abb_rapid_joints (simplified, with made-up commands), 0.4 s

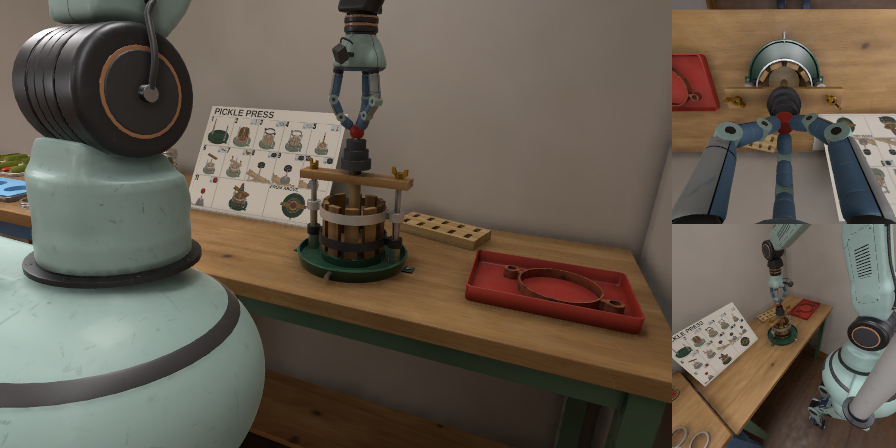R joints 9 15 103 1 57 -70, 459 -70 279, 1 0 -100, 48 87 0, 13, tips 0 -13 145, 13 8 146, -13 8 146. Torso joints 315. Base. Camera -321 -384 366, 86 39 -32, 42 -91 2
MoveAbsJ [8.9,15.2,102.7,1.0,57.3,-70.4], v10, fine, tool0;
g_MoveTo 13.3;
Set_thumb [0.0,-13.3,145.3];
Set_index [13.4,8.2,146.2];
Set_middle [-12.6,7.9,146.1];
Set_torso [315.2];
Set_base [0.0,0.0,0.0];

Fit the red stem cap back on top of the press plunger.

MoveAbsJ [8.9,14.4,101.6,1.1,59.5,-70.4], v30, fine, tool0;
g_MoveTo 13.1;
Set_thumb [0.0,-14.6,145.7];
Set_index [14.1,9.0,146.7];
Set_middle [-13.6,8.8,146.3];
Set_base [0.1,0.1,0.0];
